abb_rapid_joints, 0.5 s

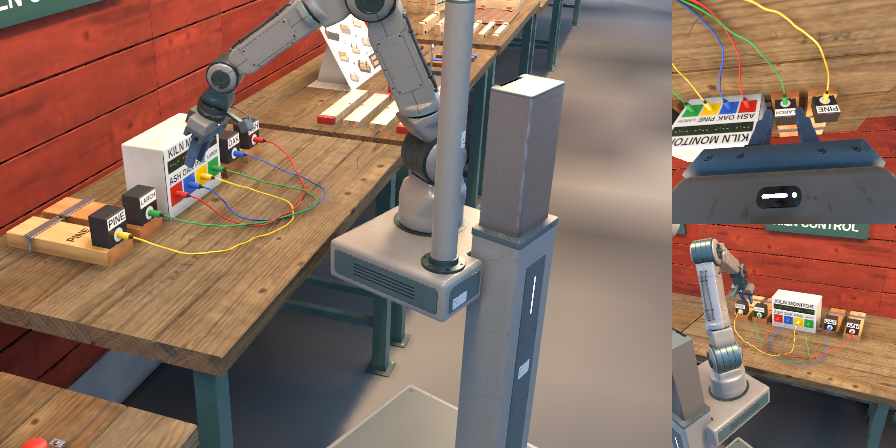R joints -67 18 -34 111 6 30 13, 490 309 218, 39 14 -91, -34 94 0, 32. Torso joints 517. Base. Camera -841 1357 856, 59 -68 -43, -75 -66 0
MoveAbsJ [-67.4,18.5,-33.8,111.3,5.7,29.9,12.9], vmax, fine, tool0;
g_MoveTo 32.4;
Set_torso [517.5];
Set_base [0.0,0.0,0.0];

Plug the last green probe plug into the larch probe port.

Stop;
